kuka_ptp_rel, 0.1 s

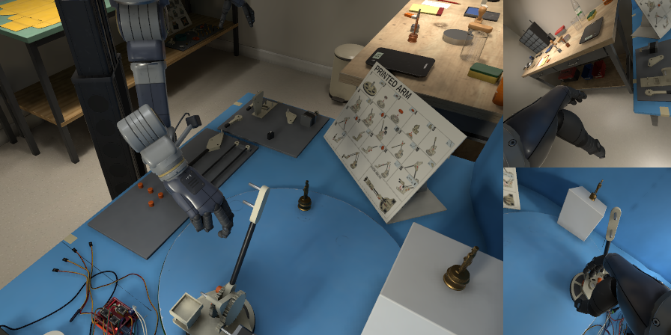R joints 88 23 -3 106 30 -101 -31, 214 -581 207, 5 5 -100, 77 -63 1, 54, tips 15 13 124, 24 81 126, 6 81 125, -10 40 66, -22 39 59. L joints -4 91 100 127 -53 -102 -122, 316 392 252, 0 0 -100, -100 0 0, 96, tips 15 12 123, 21 -106 124, 4 -106 125, -13 -107 122, -28 -104 102. Torso joints 623. Base. Camera 260 -1132 816, 6 76 -65, 100 -8 -1

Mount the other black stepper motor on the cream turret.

R: PTP_REL {A1 -1.47, A2 -3.54, A3 -0.49, A4 3.88, A5 -0.83, A6 0.22, A7 2.08}
